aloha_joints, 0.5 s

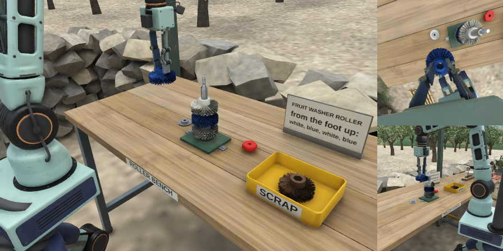R joints 12 10 7 95 -1 76 7, 469 -46 260, 0 1 -100, -21 -98 -1, 32. Torso joints 249. Base. Camera -227 -634 523, 72 51 -48, 55 -83 -5
[0.215, 0.169, 0.123, 1.651, -0.015, 1.324, 0.121, 0.23, 0.249, 0.000, 0.000, 0.000]

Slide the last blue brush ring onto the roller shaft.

[0.338, 0.262, 0.046, 1.387, -0.008, 1.499, -0.080, 0.15, 0.249, 0.000, 0.000, 0.000]
